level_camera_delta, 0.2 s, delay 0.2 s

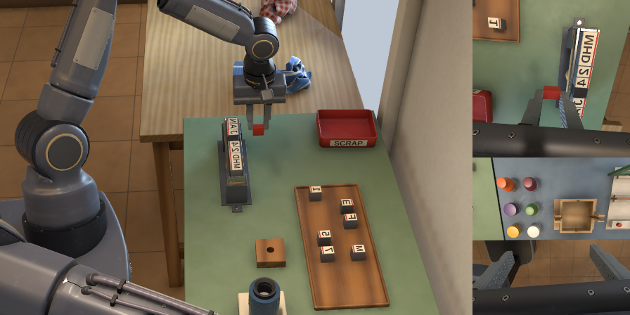R 34 785 298, 0 100 0, 14 0 -99, 110. L 48 983 1130, 0 100 0, -100 0 -5, 24. Base. Camera 1912, 0 69 72, 100 0 0

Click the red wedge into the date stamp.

R500500500500500500500 L446509579500499500489 B500500500
